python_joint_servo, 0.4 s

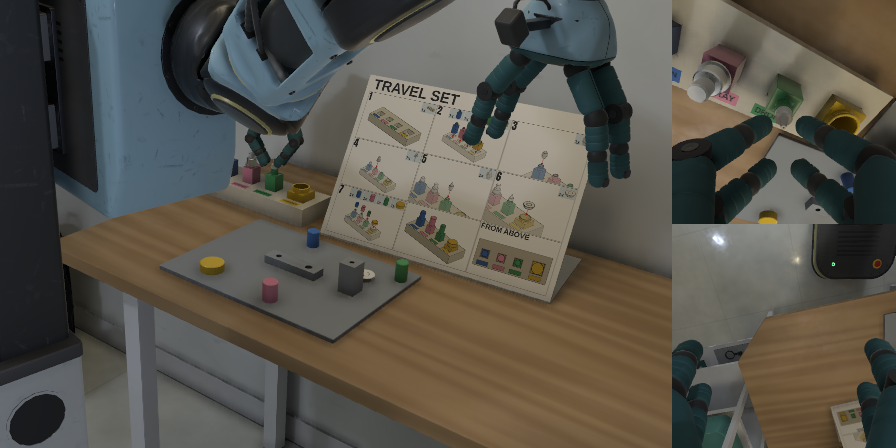R joints 50 130 -29 131 126 -94 -74, 259 -397 1137, 0 0 -100, 0 100 0, 112, tips 19 -66 131, 19 66 131, -19 66 131, -19 -66 131. L joints 80 46 -96 65 -81 81 -35, 532 314 863, -16 -12 -98, 61 -79 0, 16, tips 18 16 131, 19 -16 131, -19 -13 131, -19 13 130. Torso joints 710. Base. Camera -348 -750 1350, 64 65 -41, 73 -68 6
right.servo_j([0.876, 2.262, -0.506, 2.279, 2.206, -1.634, -1.300])
right.gripper.move(0.112)
right.move_thumb(0.019, -0.066, 0.131)
right.move_index(0.019, 0.066, 0.131)
right.move_middle(-0.019, 0.066, 0.131)
right.move_ring(-0.019, -0.066, 0.131)
left.servo_j([1.393, 0.795, -1.671, 1.126, -1.419, 1.422, -0.604])
left.gripper.move(0.016)
left.move_thumb(0.018, 0.016, 0.131)
left.move_index(0.019, -0.016, 0.131)
left.move_middle(-0.019, -0.013, 0.131)
left.move_ring(-0.019, 0.013, 0.130)
torso.move(0.710)
base.move(0.000, 0.000, 0.000)

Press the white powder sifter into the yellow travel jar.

left.servo_j([1.420, 0.812, -1.665, 1.165, -1.419, 1.453, -0.596])
left.move_thumb(0.018, 0.016, 0.130)
left.move_middle(-0.019, -0.015, 0.131)
left.move_ring(-0.019, 0.016, 0.131)
